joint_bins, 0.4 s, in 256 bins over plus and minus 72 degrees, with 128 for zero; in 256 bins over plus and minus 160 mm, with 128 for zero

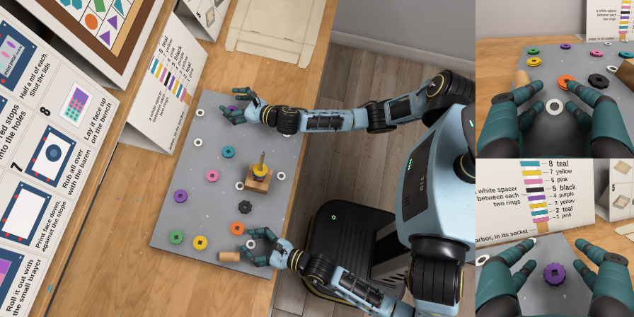R joints 16 10 -23 93 -33 -53 142, 647 -219 81, 89 -27 -37, -29 -96 0, 59, tips 19 -38 131, 19 38 131, -19 38 131, -19 -38 131. L joints -28 17 -7 127 1 -29 102, 470 204 49, 91 -16 -38, -17 -99 0, 33, tips 19 25 131, 19 -25 131, -19 -25 131, -19 25 131. Torso joints 685. Base. Camera 463 433 1264, 9 -37 -93, -97 -26 1

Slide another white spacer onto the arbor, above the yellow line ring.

128 128 128 128 128 128 128 136 128 128 128 128 128 128 128 128 128 128 128 128 128 128 128 127 128 129 128 73 128 126 128 128 130 128 128 130 128 128 126 128 128 128 128 128
